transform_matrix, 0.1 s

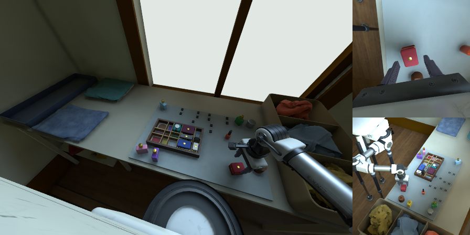R 522 -207 90, 0 1 -100, 95 32 1, 64. Base. Camera 247 20 620, 65 18 -74, 26 -97 0
matrix: -0.318 0.948 0.005 0.522 0.948 0.318 0.012 -0.207 0.009 0.008 -1.000 0.090; gripper: 0.064
base: 0.000 0.000 0.000

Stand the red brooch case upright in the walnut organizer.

matrix: -0.322 0.947 0.005 0.519 0.947 0.322 0.004 -0.213 0.003 0.006 -1.000 0.082
